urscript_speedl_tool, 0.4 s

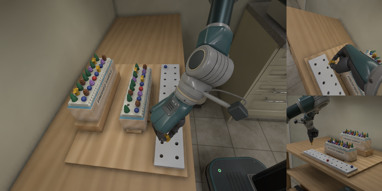R 32 395 184, -1 100 0, -89 -1 -46, 0, tips 16 37 124, 16 57 126, 7 45 63, -10 41 57, -22 41 52. Camera 518, -7 75 66, 100 10 0

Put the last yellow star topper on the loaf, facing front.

speedl(in_tool([-0.191, 0.063, -0.090, 0.01, -0.01, 0.66]), a=5)
rq_move(255)
set_thumb([0.000, 0.000, 0.000])
set_index([0.000, 0.000, 0.000])
set_middle([0.000, 0.000, 0.000])
set_ring([-0.002, 0.003, -0.003])
set_little([-0.001, 0.003, -0.003])
